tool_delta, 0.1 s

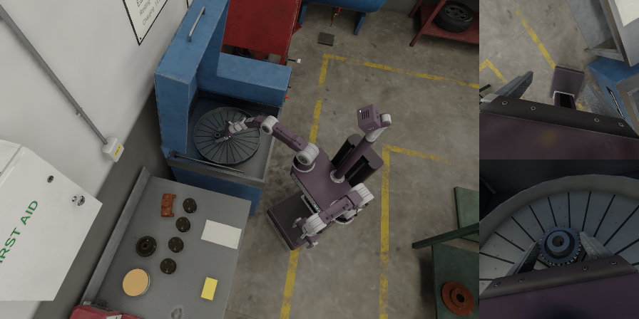R -110 1749 1096, -72 69 5, 8 0 100, 88. L 356 1400 289, 0 100 0, -51 0 86, 110. Camera 2526, 3 89 46, 100 -3 0

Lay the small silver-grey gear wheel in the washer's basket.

R500500500500500500522 L500500500500500500500
